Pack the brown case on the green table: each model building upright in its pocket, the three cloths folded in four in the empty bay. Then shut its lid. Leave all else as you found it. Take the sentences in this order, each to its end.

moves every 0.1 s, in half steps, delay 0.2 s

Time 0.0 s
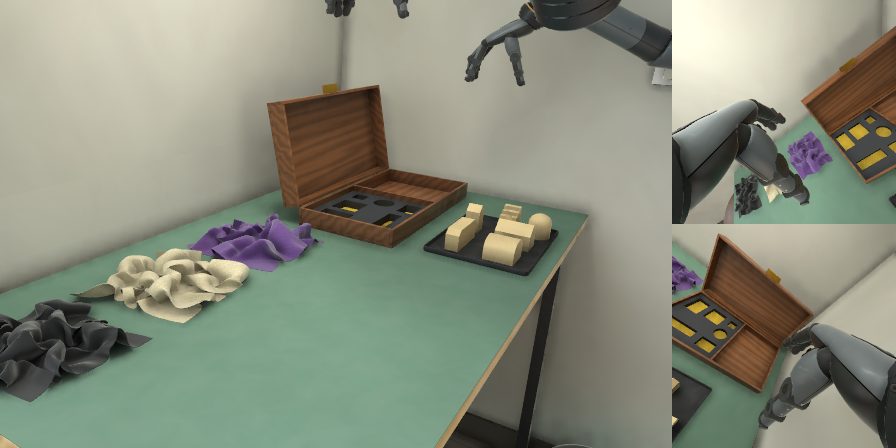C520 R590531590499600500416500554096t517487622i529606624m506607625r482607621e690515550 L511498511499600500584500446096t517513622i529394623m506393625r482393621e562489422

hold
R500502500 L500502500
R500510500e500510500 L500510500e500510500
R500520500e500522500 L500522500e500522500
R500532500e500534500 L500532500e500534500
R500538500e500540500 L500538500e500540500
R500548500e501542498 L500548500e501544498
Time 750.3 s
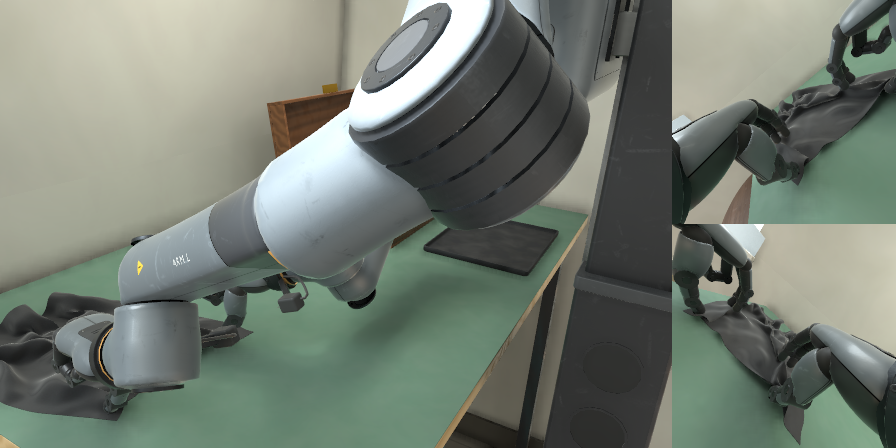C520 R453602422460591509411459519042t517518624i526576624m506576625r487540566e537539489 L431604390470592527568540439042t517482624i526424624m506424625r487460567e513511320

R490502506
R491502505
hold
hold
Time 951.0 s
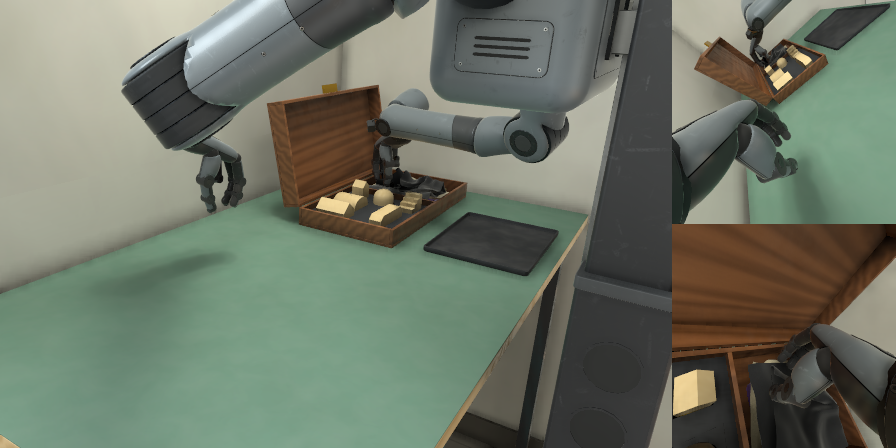C520 R531598605501600500478500597036t517520624i526573625m506573624r487540566e589547509 L447581495500600500446500416030t517476623i526430625m506430625r487460567e460520393

hold
hold
R501502503
R500504504501500503500
R498504504
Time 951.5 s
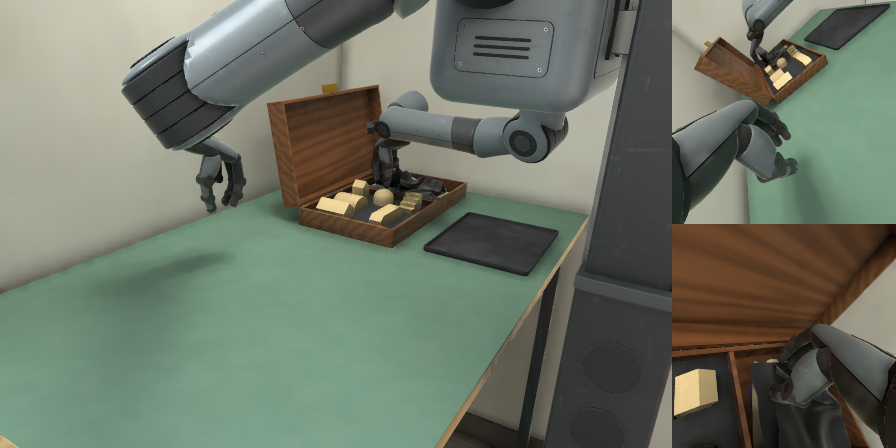C520 R531599605501600500478500597036t517520624i526573625m506573624r487540566e589547509 L447581494500600500446500416030t517476623i526430625m506430625r487460567e460520393

R499506502
hold
hold
hold
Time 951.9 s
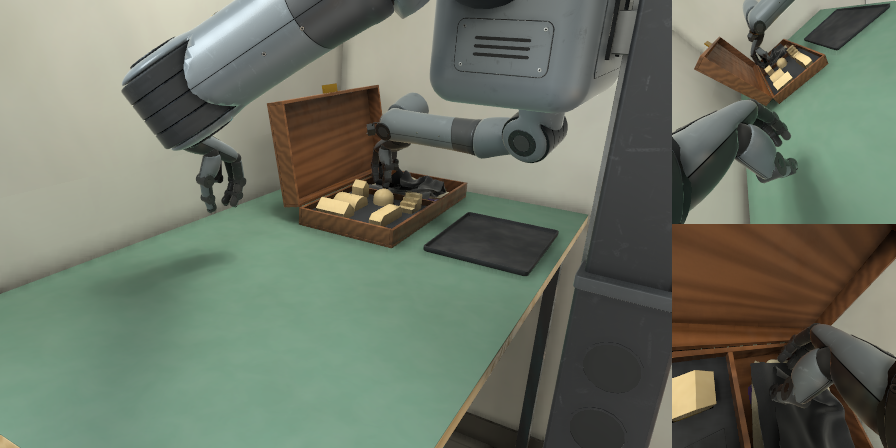C520 R531600606499600500478500597036t517520624i526573625m506573624r487540566e589547509 L447581495500600500446500416030t517476623i526430625m506430625r487460567e460520393

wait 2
Rt500505500i499495500m500495500
hold
Rt500505500i499494500m500495500
Rt500504500i499494500m500495500
Rt500504500i499494500m500495500
Rt500504500i499494500m500495500
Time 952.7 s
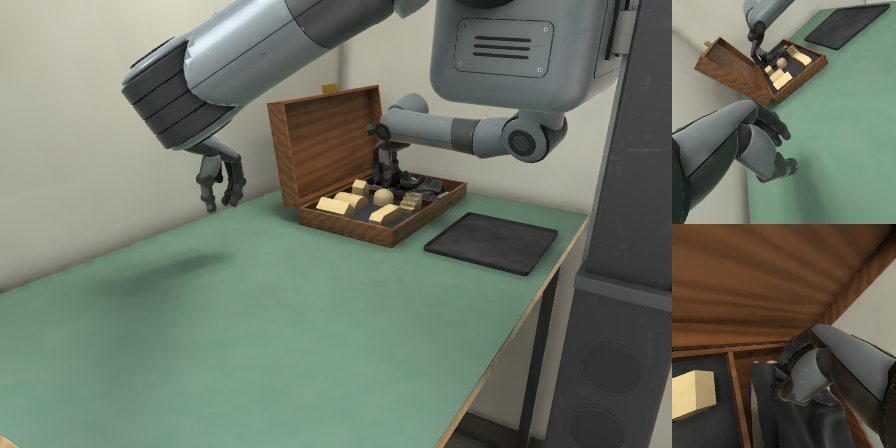C520 R531600606499600500478500597027t517525624i525568625m506569624r487540566e589547509 L447581495500600500446500416030t517476623i526430625m506430625r487460567e460520393

Rt500504500i499494500m500495500
Rt500505500i499494500m500495500
Rt500505500i499493500m500495500
Rt500505500i499493499m500495500
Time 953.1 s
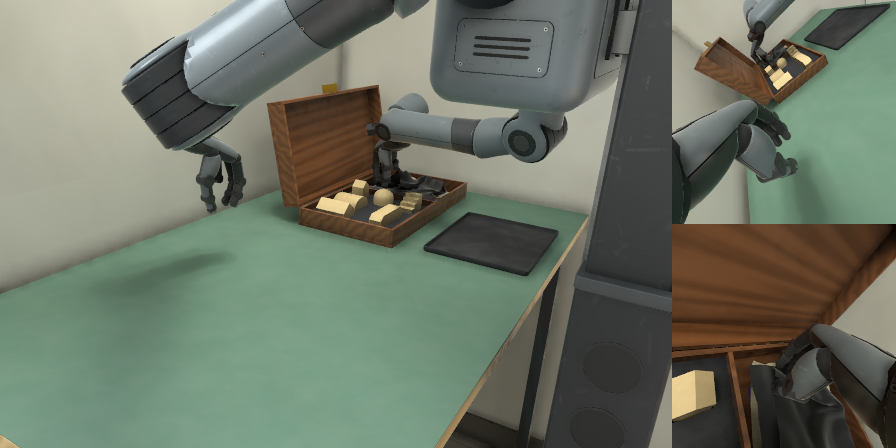C520 R531600606499600500478500597016t517529624i525561625m506563625r487540566e589547509 L447581495500600500446500416030t517476623i526430625m506430625r487460567e460520393

Rt500505500i499493499m500495500
Rt500505500i499493499m500495500
Rt500505500m500495500
Rt500505500i500496499m500495500
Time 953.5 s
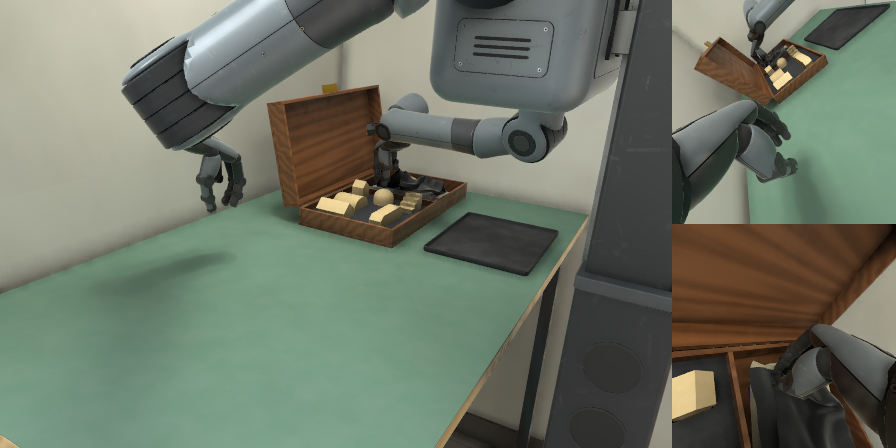C520 R531600606499600500478500597003t517535624i524553625m506556625r487540566e589547509 L447581495500600500446500416030t517476623i526430625m506430625r487460567e460520393

Rt500507500m500495500
Rt500508499m500495500
Rt501508497i500496498m500497498
Rt502519493i499490496m500491495r500500498
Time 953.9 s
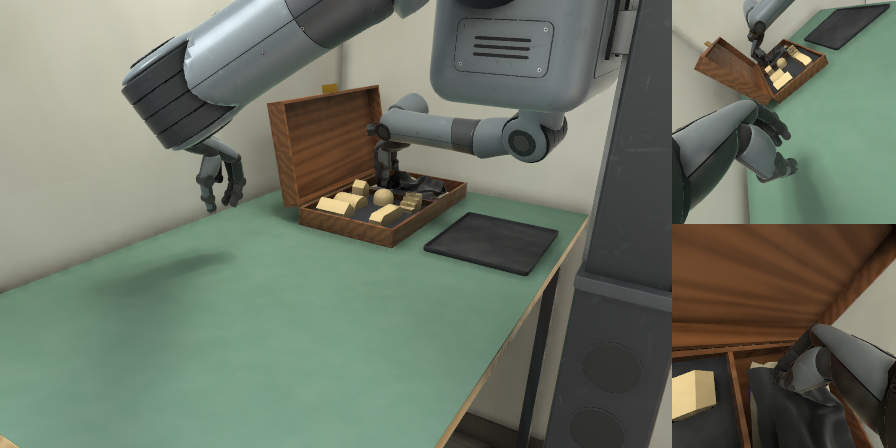C520 R531600606499600500478500597000t517538625i524551625m506551625r487540566e589547509 L447581495500600500446500416030t517476623i526430625m506430625r487460567e460520393

Rt504528488i499485494m500487492r500500497
Rt504531487i499484493m500485492
Rm500486492r500500497
Rr500500497
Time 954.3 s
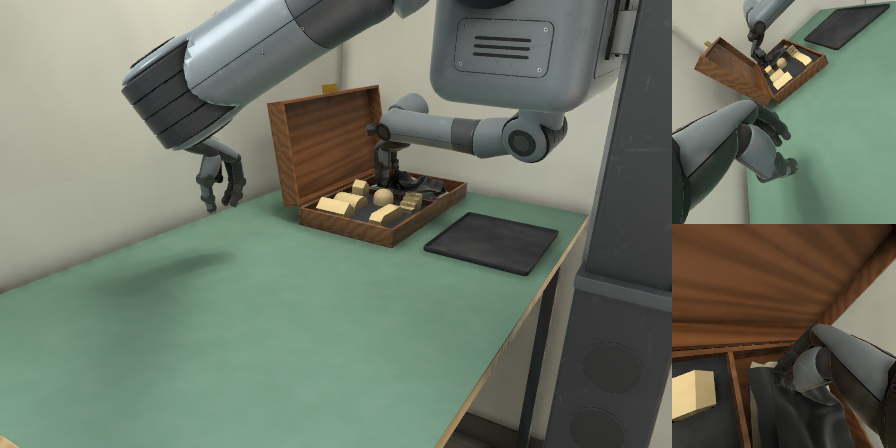C520 R531600606499600500478500597000t516540624i524550625m506550625r487540565e589547509 L447581495500600500446500416030t517476623i526430625m506430625r487460567e460520393

hold
Rr500500497
hold
Rr500501497
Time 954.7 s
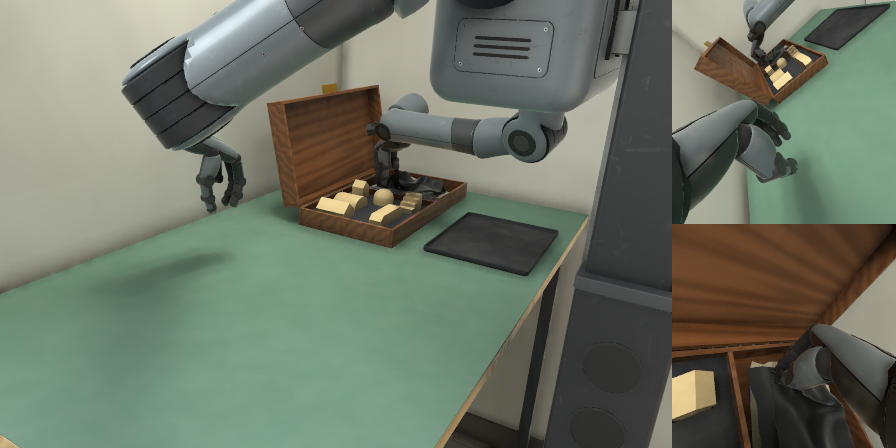C520 R531600606499600500478500597000t516540624i524550625m506550625r487540561e589547509 L447581495500600500446500416030t517476623i526430625m506430625r487460567e460520393

hold
R498498499r500501498
R496496498r500501499
R492492498r500501499e502498505
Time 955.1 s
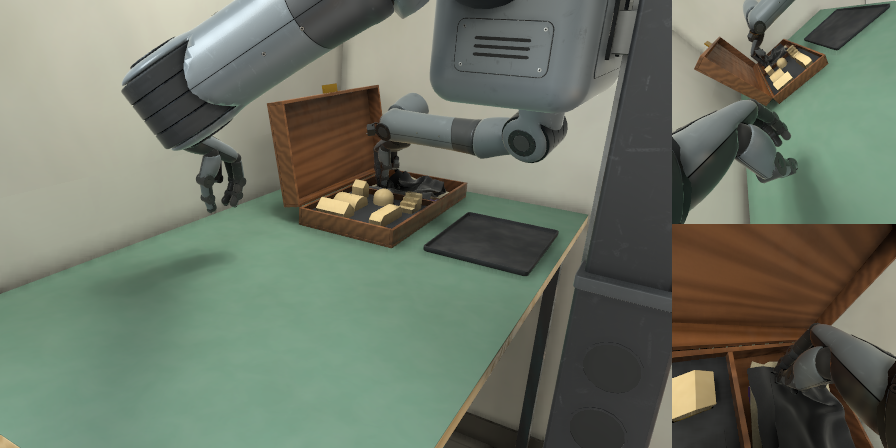C520 R531600606499600500478500597000t516540624i524550625m506550625r487541558e589547509 L447581495500600500446500416030t517476623i526430625m506430625r487460567e460520393

R490488498501502498500r500501499
R488488497
R486492493
R484496492
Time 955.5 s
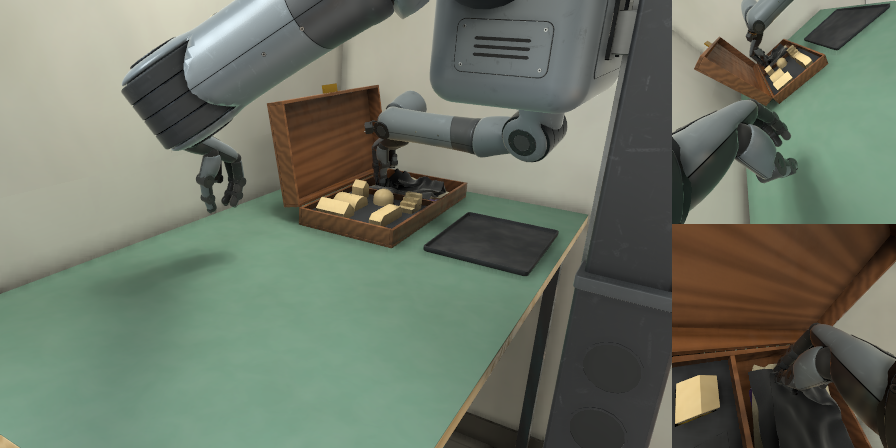C520 R529599605500600501478499598000t516540624i524550625m506550625r486542557e589547510 L447581495500600500446500416030t517476623i526430625m506430625r487460567e460520393

R483500494
R483502494
R483502494
R485502495
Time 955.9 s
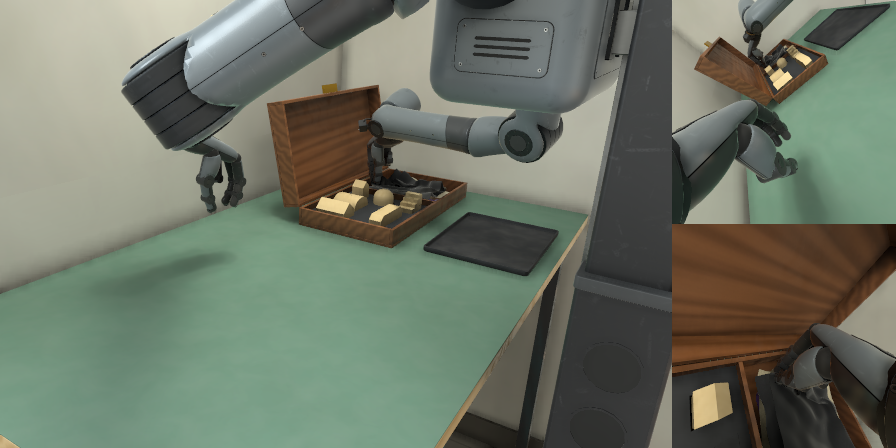C520 R526598604500600501479499598000t516540624i524550625m506550625r486543556e587547510 L447581494500600500446500416030t517476623i526430625m506430625r487460567e460520393

R488502497
R493500497
hold
R500500500
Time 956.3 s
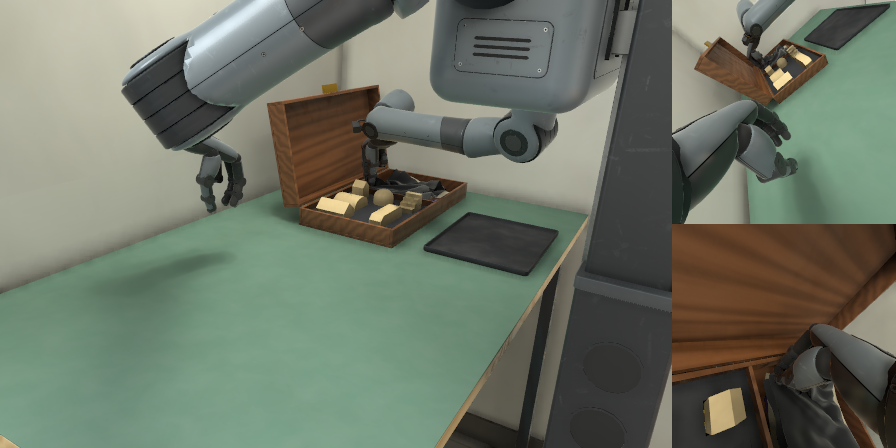C520 R523598603500600501478499598000t516541624i524550625m506550625r486543556e585548509 L447581495500600500446500416030t517476623i526430625m506430625r487460567e460520393

hold
hold
R501500498t504526488i499487494m500489493r500500501
R504500497498498499500t502512495i500497498m500499497r500499505
R504502495t501495498i501509500m500510499r500497507
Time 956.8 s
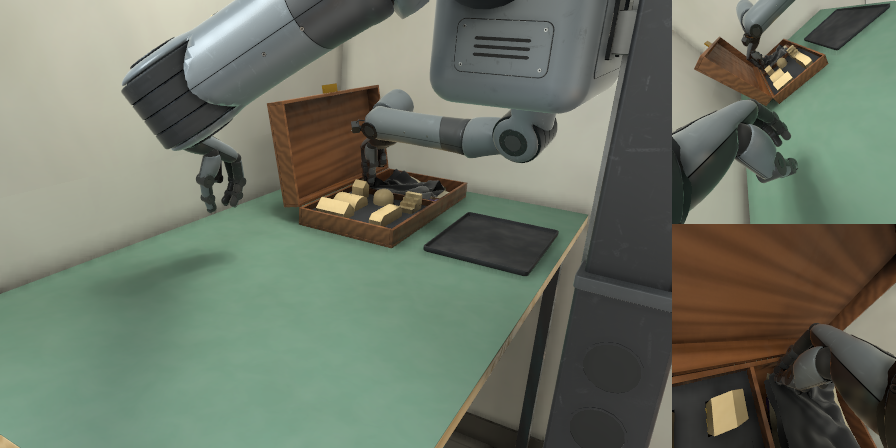C520 R522598603500600501478499598000t516540624i524550625m506550625r486543556e584548509 L447581495500600500446500416030t517476623i526430625m506430625r487460567e460520393

R505502498t501489499i501513500m500514500r500499506
R503500499499500502500t500487500i501514500m500513501r500500506
Ri501508500m500507501r500500504
Rt500497500i500502500m500502500
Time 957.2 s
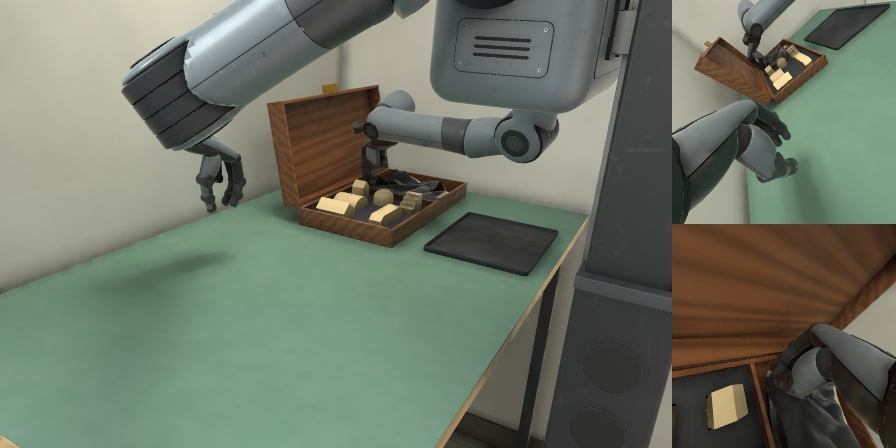C520 R523599602500600500478500597009t517535623i525560625m506561624r487541563e585548509 L447581495500600500446500416030t517476623i526430625m506430625r487460567e460520393

hold
Rt500501500m500499500
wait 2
R500492500
R501484498
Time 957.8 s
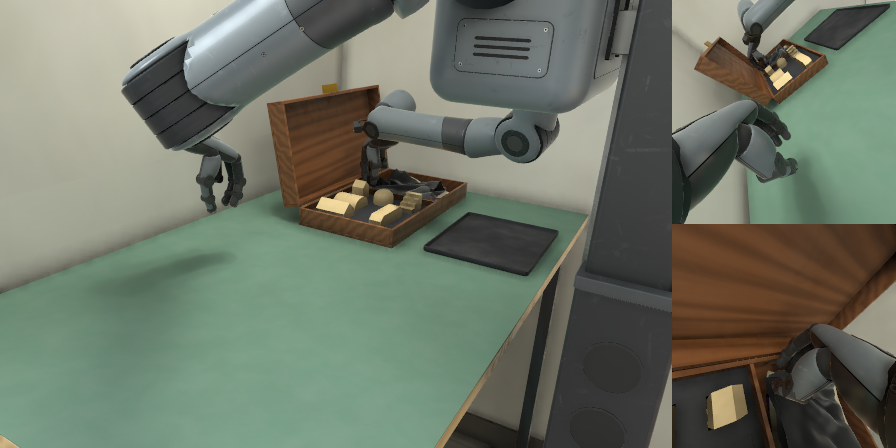C520 R523598602500600499478500597018t517530623i525564625m506564625r487540566e585548509 L447581495500600500446500416030t517476623i526430625m506430625r487460567e460520393

R503474499
R504466502
R505460503500502500500
R511458501500504500500
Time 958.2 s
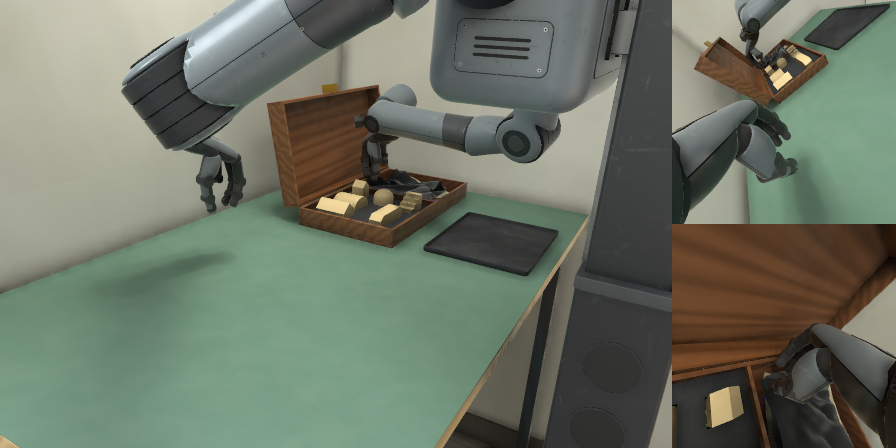C520 R523594602500600500478500597018t517530623i525564625m506564625r487540566e586548509 L447581495500600500446500416030t517476623i526430625m506430625r487460567e460520393

R522466499500510500500
R533478500500518500500
R535482501500520500500
R535484501501520498500
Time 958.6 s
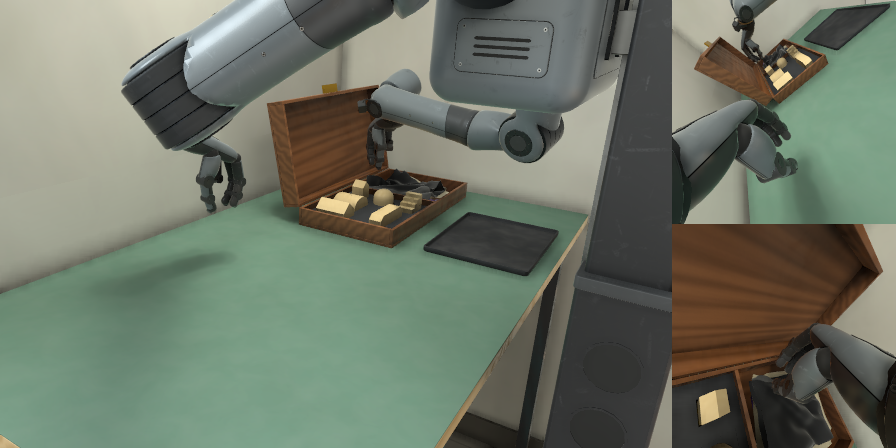C520 R527586602499600500483500599018t517530623i525564625m506564625r487540566e587548509 L447581495500600500446500416030t517476623i526430625m506430625r487460567e460520393

R535484501498520499500
R536484499498518499500
R538482500500518500500
R538484500500520500500
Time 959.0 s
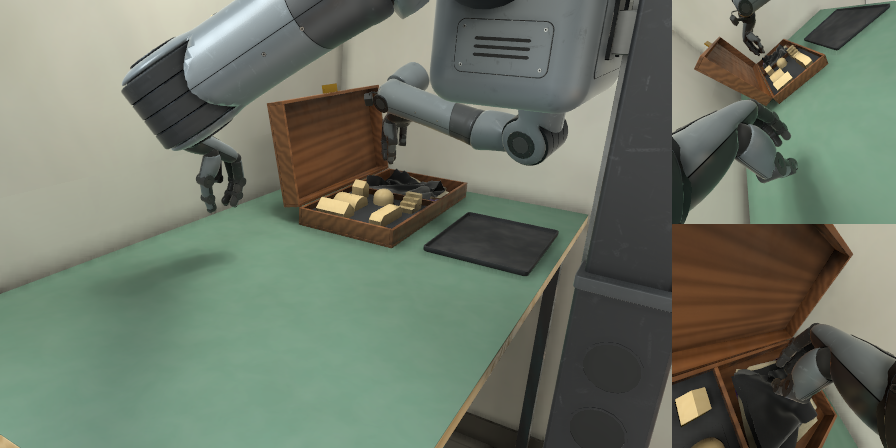C520 R535583603499600499499501600018t517530623i525564625m506564625r487540566e588548507 L447581495500600500446500416030t517476623i526430625m506430625r487460567e460520393

R535482501500520500500
R537482502501520498500
R537484502501520498500
R536484499500518500500
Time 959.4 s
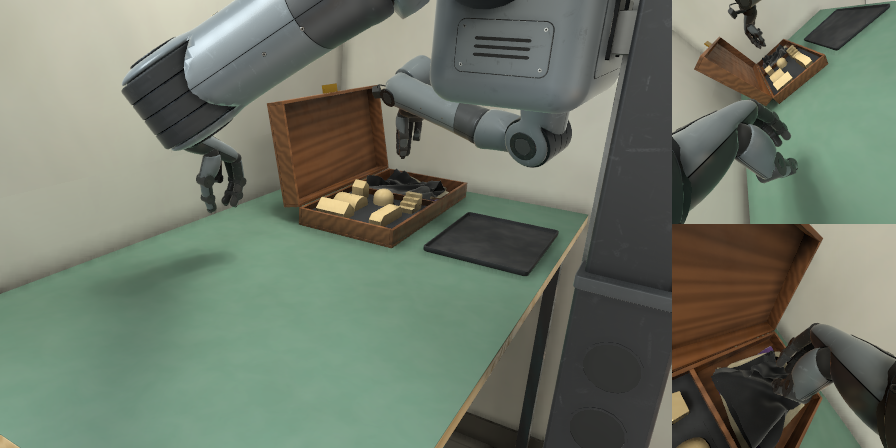C520 R543579603499600500513500599018t517530623i525564625m506564625r487540566e589549506 L447581495500600500446500416030t517476623i526430625m506430625r487460567e460520393

R536484499500518500500e508498502
R537484502498520499500
R532484502498516499500
R524488500500512500500
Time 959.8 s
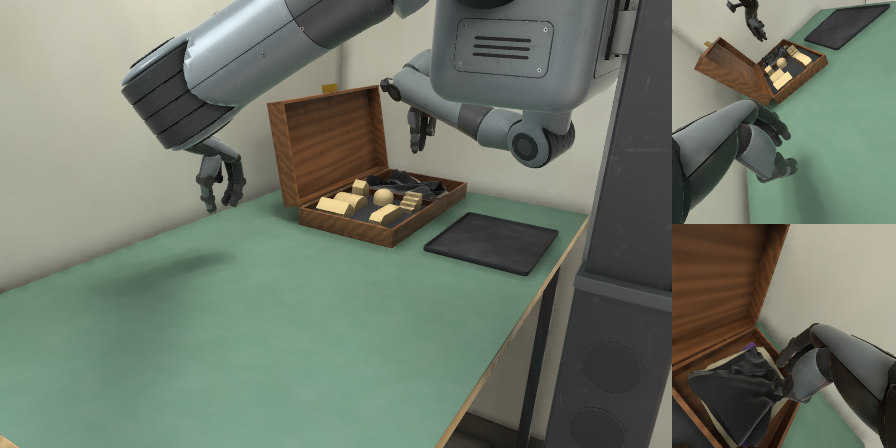C520 R551576603500600500528500596018t517530623i525564625m506564625r487540566e590549505 L447581494500600500446500416030t517476623i526430625m506430625r487460567e460520393

R518492500501510498500
R513494500501508498500
R506496501500504500500
hold
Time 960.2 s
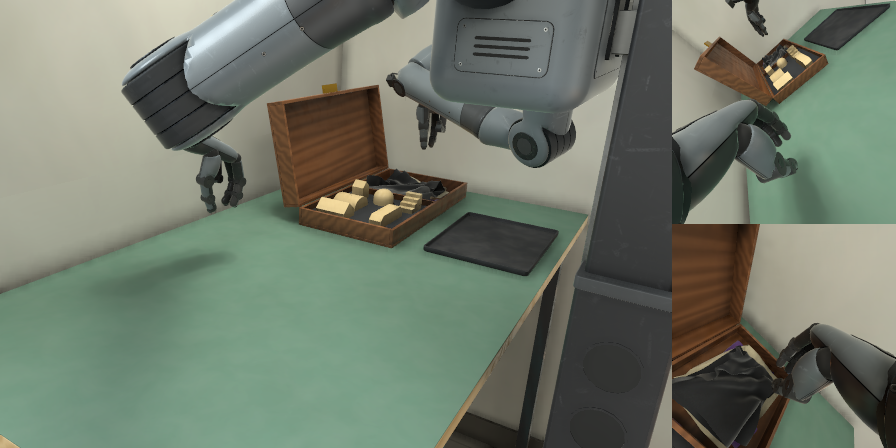C520 R556573603500600500536500593018t517530623i525564625m506564625r487540566e591549505 L447581495500600500446500416030t517476623i526430625m506430625r487460567e460520393

R500500500
hold
Rt500497500i500503500m500503500
R500500500500498500500t500491500i501509500m500509500
R500500500500496500500t500486500i501514500m500514500
R500502500500496500500t500483500i502517500m500517500
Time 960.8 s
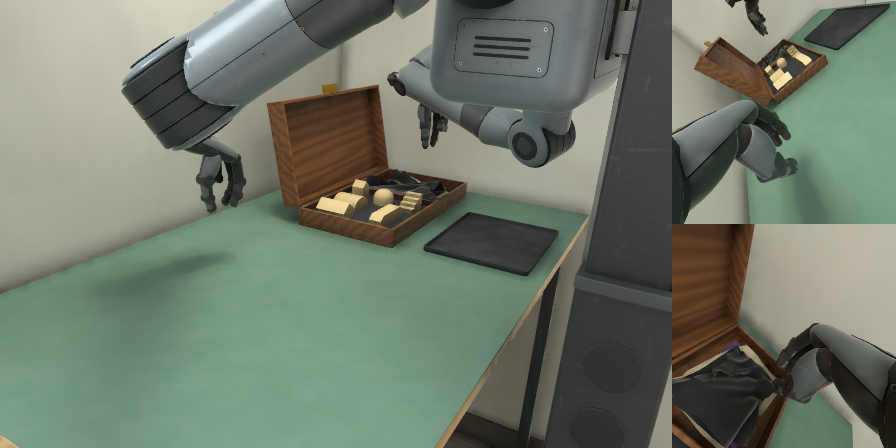C520 R557573603500600500537500593019t517529623i525565625m506564625r487540566e591549505 L447581495500600500446500416030t517476623i526430625m506430625r487460567e460520393

R498502499500494500500t500482500i502517500m500518500
R498502499500492500500t500481500i502517500m500518500
R497502501500490500500t500485500i501514500m500514500
R497504501500488500500
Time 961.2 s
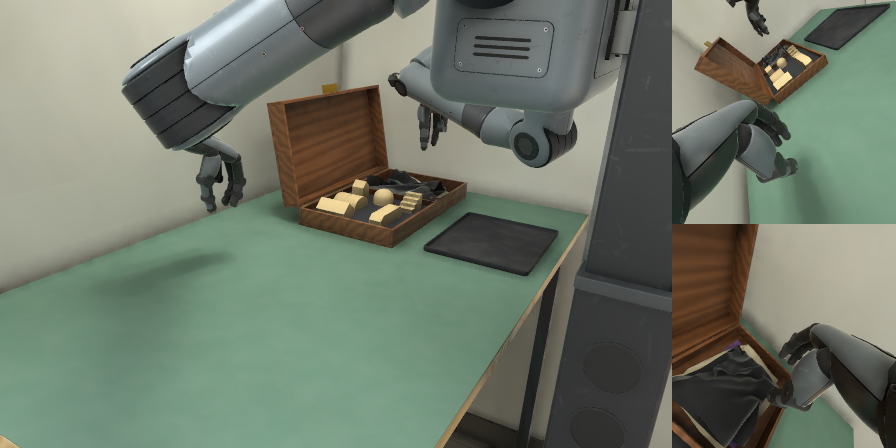C520 R557574603500600500534500594056t517511623i527583625m506583625r487540566e591549505 L447581495500600500446500416030t517476623i526430625m506430625r487460567e460520393

R498504499500488500500
R500504500500486500500
R499504502500484500500
R497504501500484500500
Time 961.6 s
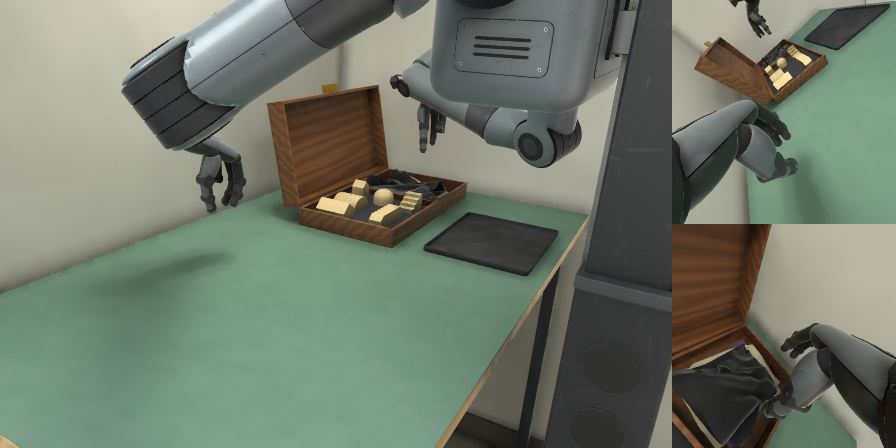C520 R556574603500600500526500596084t517496623i528597625m506597625r487540566e593549504 L447581495500600500446500416030t517476623i526430625m506430625r487460567e460520393

R497506501500484500500
R497506501500482500500
R497506501500482500500
R497506501499482502500
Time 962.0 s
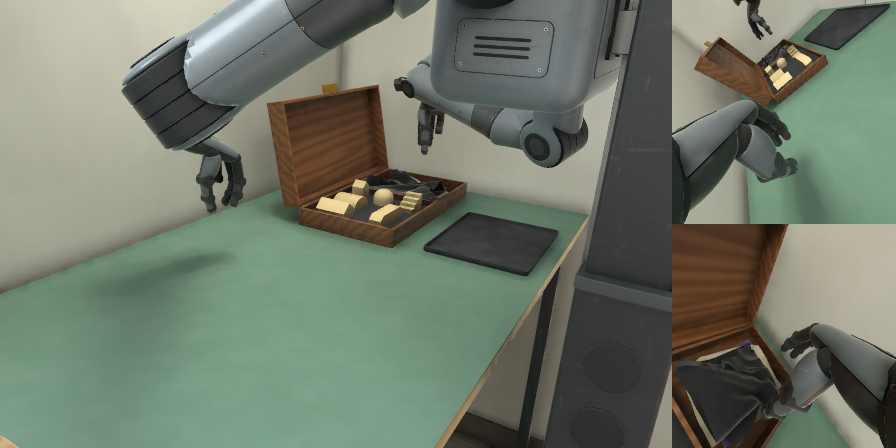C520 R556575603500600500514500599085t517496623i528597625m506597625r487540566e596548504 L447581495500600500446500416030t517476623i526430625m506430625r487460567e460520393

R497506501499482502500
R497504501502482501500
R497504501502482501500
R497506501500482500500
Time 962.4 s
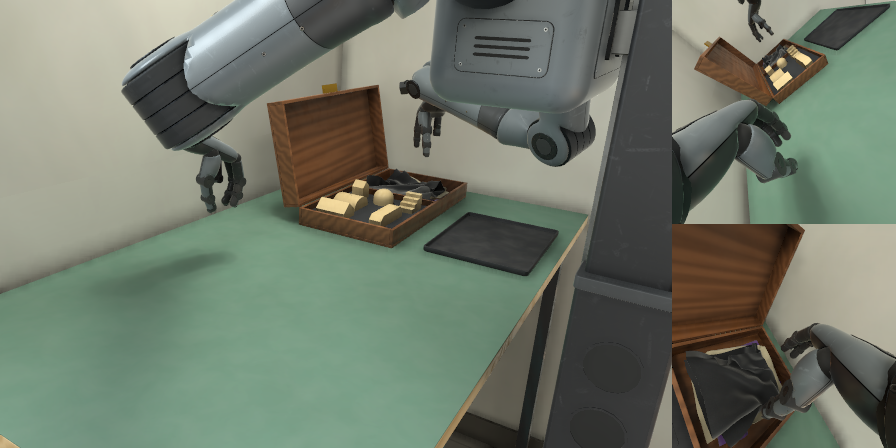C520 R555577604500600499500501600085t517496623i528597625m506597625r487540566e599547504 L447581495500600500446500416030t517476623i526430625m506430625r487460567e460520393

R498506499500482500500
R497506501500482500500
R497506501500482500500
R497506501500482500500
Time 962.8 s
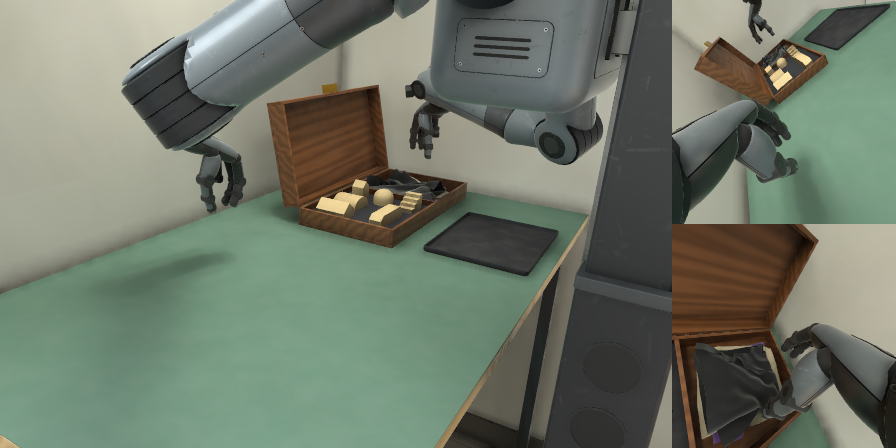C520 R554578604500600500486500599085t517496623i528597625m506597625r487540566e602546504 L447581495500600500446500416030t517476623i526430625m506430625r487460567e460520393

R497506501500482500500
R497506501499482502500
R498506499499482502500
R497504501500482500500
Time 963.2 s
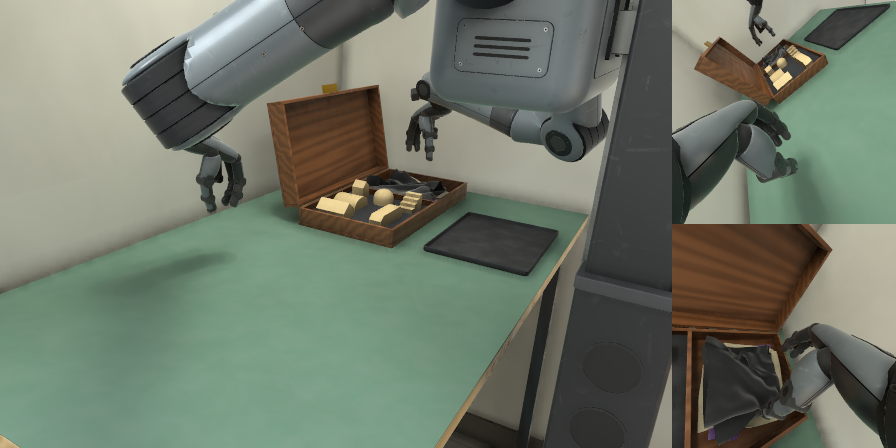C520 R554579604501600500473500596085t517496623i528597625m506597625r487540566e605545505 L447581495500600500446500416030t517476623i526430625m506430625r487460567e460520393

R497504501500482500500
R497506501500482500500
R499506502500482500500
R499506502500482500500
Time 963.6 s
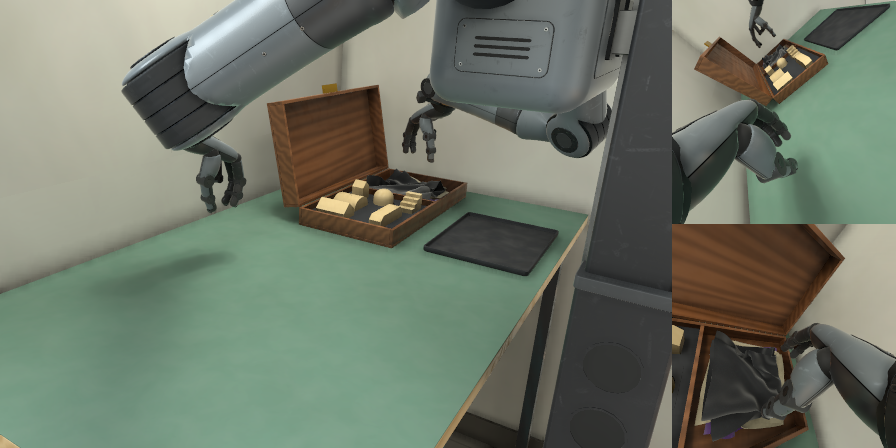C520 R553580604500600500459500591085t517496623i528597625m506597625r487540566e608543507 L447581495500600500446500416030t517476623i526430625m506430625r487460567e460520393

R497506501500482500500
R497504501500482500500
R497504501500482500500
R497506501500482500500
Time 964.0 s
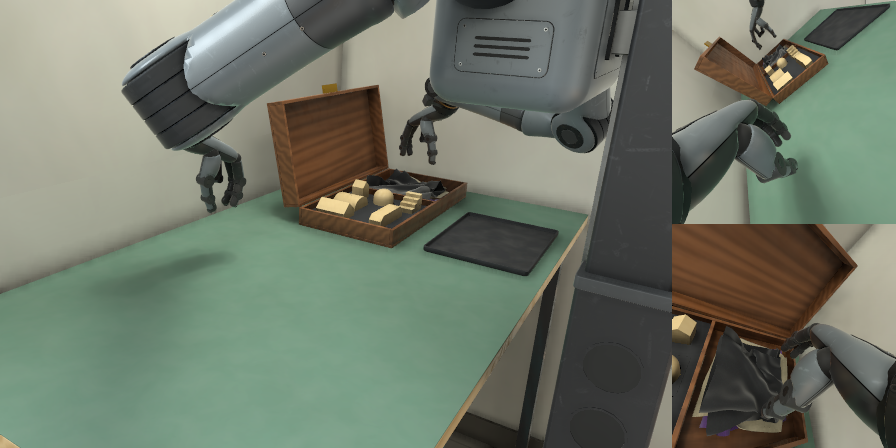C520 R552582605500600500447500585085t517496623i528597625m506597625r487540566e610541509 L447581495500600500446500416030t517476623i526430625m506430625r487460567e460520393

R497506501500482500500
R499504502499482502500
R499504502499482502500e513484515
R497508501500482500500
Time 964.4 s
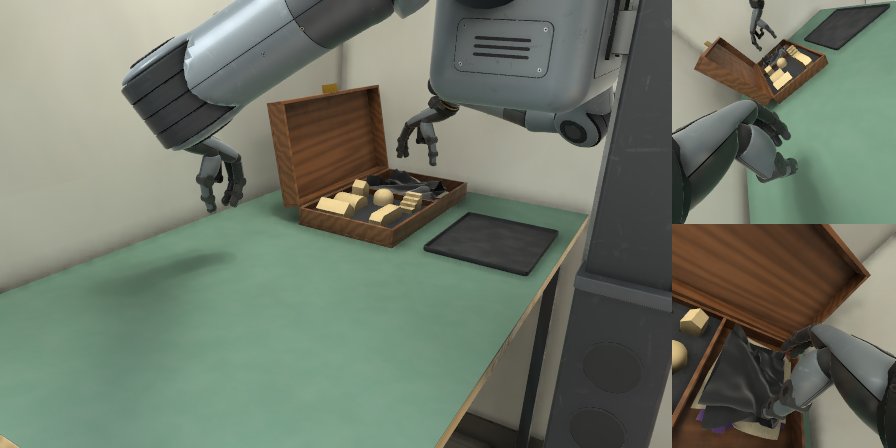C520 R552583605501600500436500577085t517496623i528597625m506597625r487540566e612539511 L447581495500600500446500416030t517476623i526430625m506430625r487460567e460520393

R497510501500482500500
R495516502500482500500
R495520502500482500500
R495520502500484500500
